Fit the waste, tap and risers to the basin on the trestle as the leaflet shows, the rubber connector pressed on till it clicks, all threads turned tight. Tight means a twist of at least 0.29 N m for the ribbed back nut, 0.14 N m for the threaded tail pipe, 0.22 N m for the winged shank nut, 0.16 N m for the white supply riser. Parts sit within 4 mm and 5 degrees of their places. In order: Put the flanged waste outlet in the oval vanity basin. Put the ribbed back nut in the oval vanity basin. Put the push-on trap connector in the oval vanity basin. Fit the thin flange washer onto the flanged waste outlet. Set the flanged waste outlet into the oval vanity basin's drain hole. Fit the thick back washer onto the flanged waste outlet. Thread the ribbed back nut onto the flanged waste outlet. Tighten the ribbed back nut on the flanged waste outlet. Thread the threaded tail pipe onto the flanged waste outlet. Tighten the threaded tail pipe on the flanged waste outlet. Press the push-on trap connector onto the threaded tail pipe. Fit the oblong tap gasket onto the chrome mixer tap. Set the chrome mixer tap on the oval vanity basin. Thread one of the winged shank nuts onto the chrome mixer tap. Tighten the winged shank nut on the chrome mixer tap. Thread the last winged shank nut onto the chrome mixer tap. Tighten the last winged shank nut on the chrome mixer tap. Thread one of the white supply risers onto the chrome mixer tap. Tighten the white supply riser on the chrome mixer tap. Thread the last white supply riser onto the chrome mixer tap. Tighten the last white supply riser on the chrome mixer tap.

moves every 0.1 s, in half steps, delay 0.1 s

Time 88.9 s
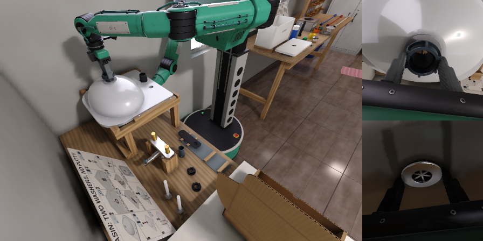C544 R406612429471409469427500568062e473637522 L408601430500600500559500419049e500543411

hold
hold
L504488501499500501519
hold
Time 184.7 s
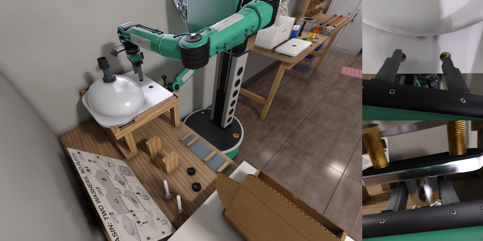C544 R439657458430486429429500570044e533643570 L437616455500600500448500585066e510563398

hold
hold
hold
R500494497
R500492494
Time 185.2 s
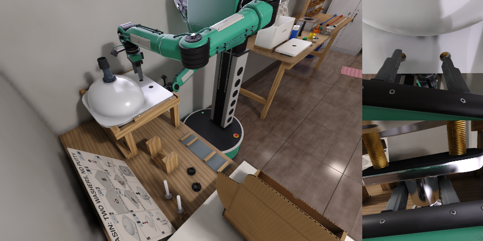C544 R439657458430486429429500570044e533644570 L437616455500600500448500585066e510563398

R500490494
R501486499
R501484501
R501484501
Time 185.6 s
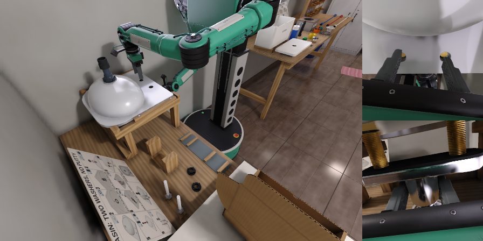C544 R439655457430486429429500570044e533644569 L437616455500600500448500585066e510563398

hold
hold
hold
R501482501 L524496468500494500492
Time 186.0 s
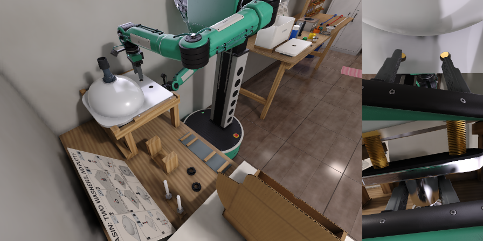C544 R439654457430486429429500570044e534643569 L437616455500600500448500585066e510563398

R501470501 L548492433499490501500
R504466498 L564494412500488503500
R504468498 L571500405500488500500e580498427
R501472501 L572506403500486500500e583496433
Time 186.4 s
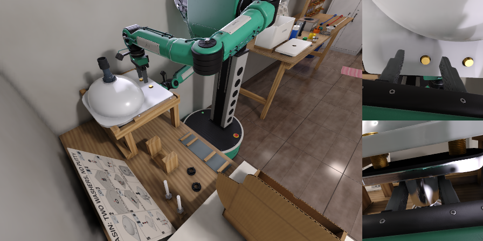C544 R439648457431486429429500570044e535643569 L447616440499600500442500581058e520563387

R500476503499502501500 L571510408499484501500
R501482501 L574516410499484499500
R503484500 L574520410499482499500
L574528413500480500500
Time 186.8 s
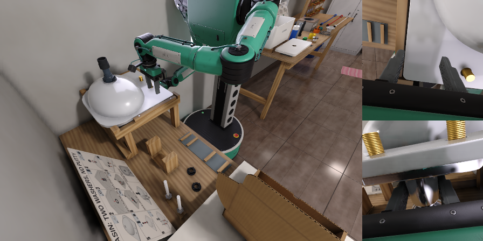C544 R439644457430486430429500571044e537643567 L463619419499600499432500573058e541564373

L577534419500478500500e598506465
L579538423499478499500
L577542424500476500500
L576550423501474499500
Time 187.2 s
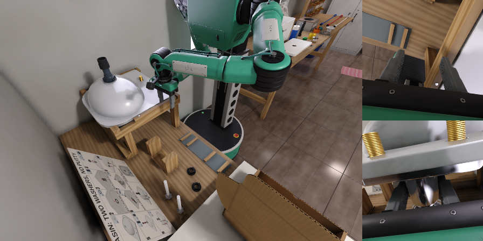C544 R439644457430486430429501571044e537642567 L480627400499600498421500561058e563566365

L570554423500472500500
L560560422500468500500e573514497
L555566423501464499500e557512500
L546574423499460499500
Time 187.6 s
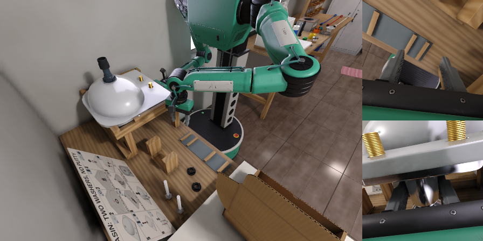C544 R439644457430486430429501571044e537642567 L495640382499600500409499541058e583569363

L538578423499458499500
L526580424500454500500
L518584427499452501500
L514586431499454501500
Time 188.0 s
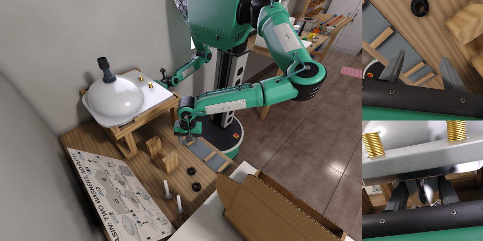C544 R439644457430486430429501571044e537642568 L502659365500600500400500507058e591575364

L511584437500458500500e482532511
L509574451500466500500e478528509
L506558467499476501500
L502530486
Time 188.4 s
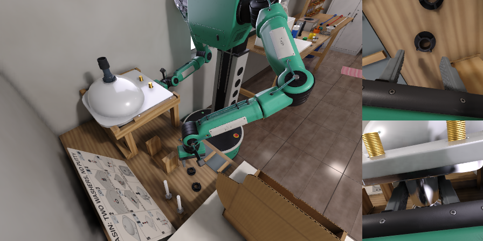C544 R439644457430486430429501571044e537642568 L505677352500600501402501478058e588582367

L500508500
L500498503
hold
hold
hold
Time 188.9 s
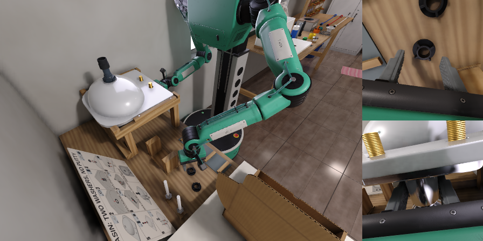C544 R439644457430486430429501571044e537642567 L505680350500600500403500476058e588584367

L499494504
L497494506
hold
hold
hold
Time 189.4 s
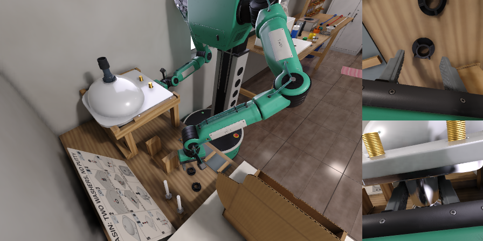C544 R439644457430486430429501571044e537642567 L505680351500600500403500476058e587584367

R501490501 L500514500
R501488501 L500530500
L501532501
L500524503
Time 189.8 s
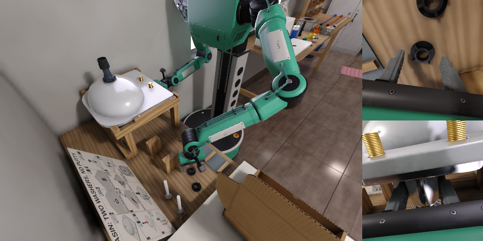C544 R439644457430487430429501571044e538642567 L504684350500600500403500476058e586586368

L500514503
hold
hold
L503496503
L503496503500498500462
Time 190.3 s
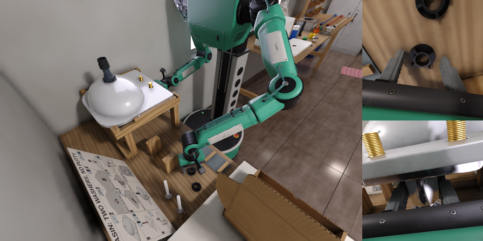C544 R439644457430487430429501571044e538642567 L504687351500600500403500476058e585588369

hold
hold
hold
hold
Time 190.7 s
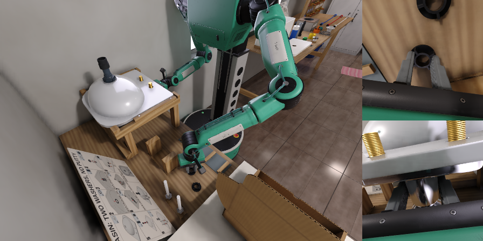C544 R439644457430487430429501571044e538642567 L504687351500600500403500475026e585588369

hold
L502492504
L498462517
L492430536497500500500e509468487
L486418560496500499500
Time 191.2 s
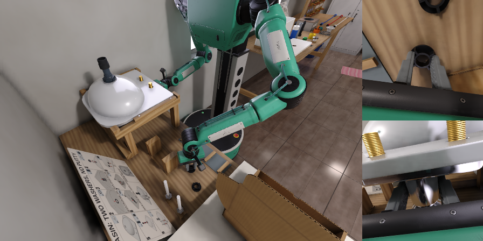C544 R439644457430487430429501571044e538642568 L504682353500600500403500475026e586587368

L482418579
L477416585499500499500
L472414583
L467414581e471478493
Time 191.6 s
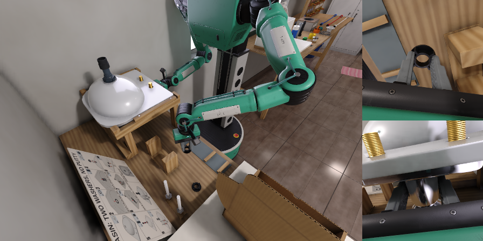C544 R439644457430487430429501571044e538642567 L499664369500600497403499475026e588580366

L462412577e460476493
L459410574e452478496
L456410571e446482499
L454412571e439480501
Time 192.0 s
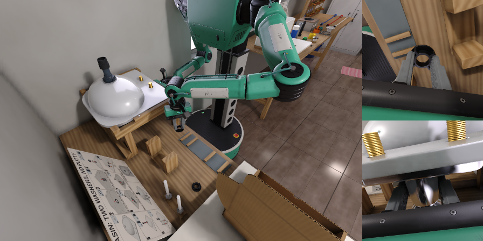C544 R439644457430487430429501571044e538642567 L490644386500600497403500475026e581575364

L452418576500498500500e431480504
L450426581e423484510
L446436586503500500500e417488516
L443446592e410490524
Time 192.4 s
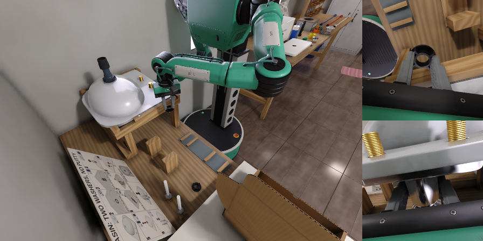C544 R439644457430487430429501571044e538642567 L479627402500600497403500474026e566571365

L443456597e406494531
L442464602501498501500e405496538
L444474603e408498544
L445480601
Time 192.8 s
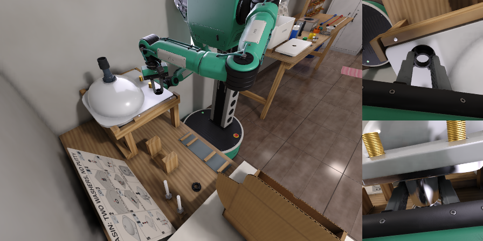C544 R439644457430487430429500571044e538642567 L465619424500600499404500473026e545569372

L447488596
L457504580501500501500
L470516556
L487512529
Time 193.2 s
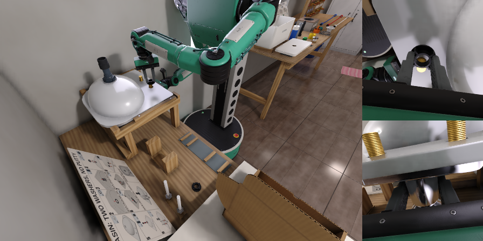C544 R439644457430487430429500571044e538642567 L454618443501600500404501473026e527570384

L499502510
hold
hold
hold
L504498501
